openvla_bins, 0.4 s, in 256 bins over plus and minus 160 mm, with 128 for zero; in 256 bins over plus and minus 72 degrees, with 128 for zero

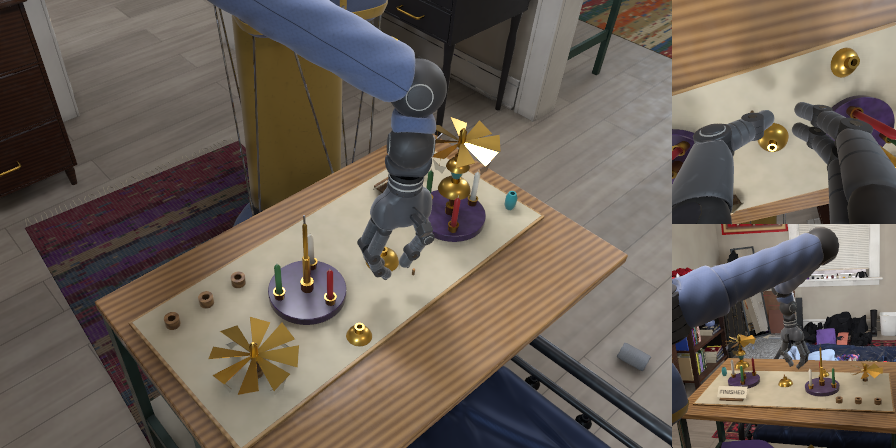R 108 70 1251, -5 75 66, -92 22 -31, 25, tips 0 -25 177, 15 23 178, -15 22 178. Base. Camera 1800, 0 -72 -69

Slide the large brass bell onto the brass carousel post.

120 101 156 128 126 126 42 128 128 128 128 128 128 128 128 128 128 128 128
